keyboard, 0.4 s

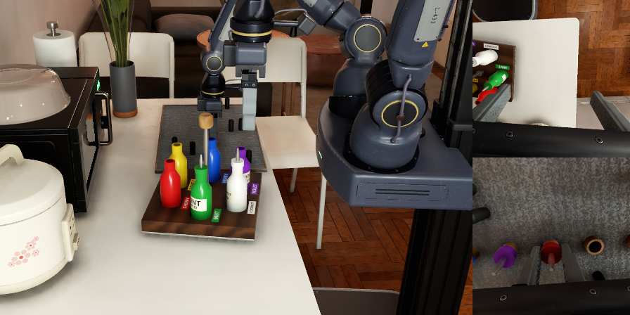R -52 696 1566, 0 100 0, 7 0 -100, 26. L 30 364 925, 0 100 0, -3 0 -100, 110. Base. Camera 1474, 1 44 90, 100 -2 0

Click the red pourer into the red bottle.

R> r9 x26
